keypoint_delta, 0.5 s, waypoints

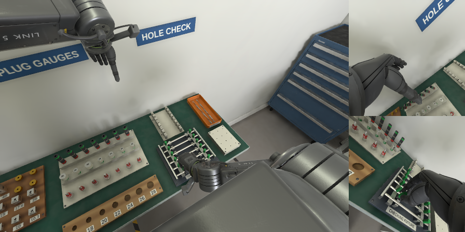R 39 638 229, -3 100 5, -50 -6 87, 5, tips 13 29 104, 18 47 105, 3 46 105, -8 34 55, -18 33 50. L -188 279 401, 0 100 0, 48 0 -88, 81, tips 13 10 103, 18 -89 104, 3 -90 105, -11 -90 102, -24 -88 86. Base. Head -29 52. Camera 1557, 0 79 62, 100 0 0

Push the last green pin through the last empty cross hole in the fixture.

R496505500501500504506501495t501506498i499494498m500498499r500500500l500500500 L500500500 B500500500
